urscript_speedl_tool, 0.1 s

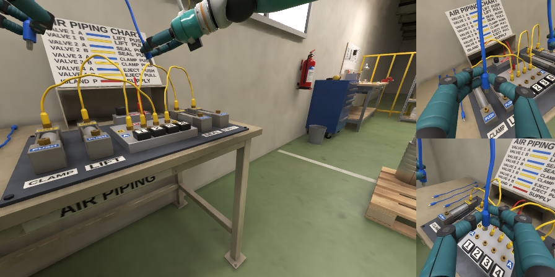R -150 -70 471, -91 33 26, 21 -20 96, 8, tips 0 -13 144, 12 11 146, -12 13 146. L -301 -85 324, -31 30 90, 93 29 22, 7, tips 0 11 144, 12 -11 147, -12 -13 147. Base. Head -25 20. Camera 197, 0 34 94, 100 0 0

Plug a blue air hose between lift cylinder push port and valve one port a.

speedl(in_tool([-0.193, -0.054, 0.120, 0.00, 0.12, 0.39]), a=5) # right
rq_move(255) # right
set_thumb([0.000, 0.000, 0.000]) # right
set_index([0.000, 0.000, 0.000]) # right
set_middle([0.000, 0.000, 0.000]) # right
speedl(in_tool([-0.153, 0.144, 0.099, 0.21, 0.15, -0.29]), a=5) # left
rq_move(255) # left
set_thumb([0.000, 0.000, 0.000]) # left
set_index([0.000, 0.000, 0.000]) # left
set_middle([0.000, 0.000, 0.000]) # left
set_base([0.000, 0.000, 0.00])
set_head([0.00, 0.00])
